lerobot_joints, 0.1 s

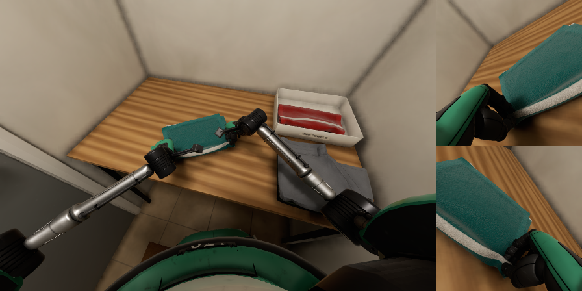R joints 24 26 -32 106 20 -76 23, 486 -131 24, -7 -1 -100, 97 25 -7, 0, tips 17 44 122, 21 59 125, 4 58 124, -12 54 121, -28 56 109. L joints 27 40 -55 122 -3 -88 75, 429 113 37, 13 5 -99, -96 -26 -14, 0, tips 17 -45 122, 20 -60 127, 4 -55 125, -13 -50 121, -28 -52 109. Torso joints 281. Base. Head -7 49. Camera 102 -31 529, 59 -7 -80, -12 -99 -1
{"right_j1.pos": 23.6, "right_j2.pos": 25.9, "right_j3.pos": -32.2, "right_j4.pos": 105.8, "right_j5.pos": 20.2, "right_j6.pos": -76.3, "right_j7.pos": 22.5, "right_grip.pos": 0, "right_thumb_x.pos": 16.9, "right_thumb_y.pos": 43.5, "right_thumb_z.pos": 122.2, "right_index_x.pos": 21.4, "right_index_y.pos": 59.4, "right_index_z.pos": 124.9, "right_middle_x.pos": 4.2, "right_middle_y.pos": 58.4, "right_middle_z.pos": 124.0, "right_ring_x.pos": -12.3, "right_ring_y.pos": 54.1, "right_ring_z.pos": 121.3, "right_little_x.pos": -27.6, "right_little_y.pos": 55.7, "right_little_z.pos": 109.3, "left_j1.pos": 26.5, "left_j2.pos": 39.5, "left_j3.pos": -55.1, "left_j4.pos": 122.2, "left_j5.pos": -2.6, "left_j6.pos": -87.6, "left_j7.pos": 75.1, "left_grip.pos": 0, "left_thumb_x.pos": 16.9, "left_thumb_y.pos": -45.1, "left_thumb_z.pos": 122.3, "left_index_x.pos": 20.3, "left_index_y.pos": -59.9, "left_index_z.pos": 126.8, "left_middle_x.pos": 4.3, "left_middle_y.pos": -55.2, "left_middle_z.pos": 125.1, "left_ring_x.pos": -12.8, "left_ring_y.pos": -50.0, "left_ring_z.pos": 121.4, "left_little_x.pos": -28.0, "left_little_y.pos": -51.8, "left_little_z.pos": 109.4, "t1.pos": 280.8, "forward.pos": 0.0, "left.pos": 0.0, "turn_left.pos": 0.0, "pan.pos": -6.8, "tilt.pos": 48.8}

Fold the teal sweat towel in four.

{"right_j1.pos": 23.3, "right_j2.pos": 26.5, "right_j3.pos": -31.5, "right_j4.pos": 108.6, "right_j5.pos": 19.3, "right_j6.pos": -75.0, "right_j7.pos": 22.9, "right_grip.pos": 0, "right_thumb_x.pos": 20.8, "right_thumb_y.pos": 76.2, "right_thumb_z.pos": 102.3, "right_index_x.pos": 19.8, "right_index_y.pos": 38.1, "right_index_z.pos": 115.8, "right_middle_x.pos": 4.3, "right_middle_y.pos": 49.4, "right_middle_z.pos": 119.9, "right_ring_x.pos": -12.3, "right_ring_y.pos": 54.0, "right_ring_z.pos": 121.4, "right_little_x.pos": -27.5, "right_little_y.pos": 55.7, "right_little_z.pos": 109.3, "left_j1.pos": 27.7, "left_j2.pos": 39.3, "left_j3.pos": -53.1, "left_j4.pos": 123.2, "left_j5.pos": 0.4, "left_j6.pos": -89.4, "left_j7.pos": 73.2, "left_grip.pos": 0, "left_thumb_x.pos": 20.9, "left_thumb_y.pos": -78.2, "left_thumb_z.pos": 102.2, "left_index_x.pos": 19.6, "left_index_y.pos": -33.1, "left_index_z.pos": 114.4, "left_middle_x.pos": 4.9, "left_middle_y.pos": -44.8, "left_middle_z.pos": 119.7, "left_ring_x.pos": -12.8, "left_ring_y.pos": -50.8, "left_ring_z.pos": 121.4, "left_little_x.pos": -27.9, "left_little_y.pos": -51.8, "left_little_z.pos": 109.4, "t1.pos": 280.8, "forward.pos": 0.1, "left.pos": 0.0, "turn_left.pos": 0.0, "pan.pos": -6.8, "tilt.pos": 48.8}
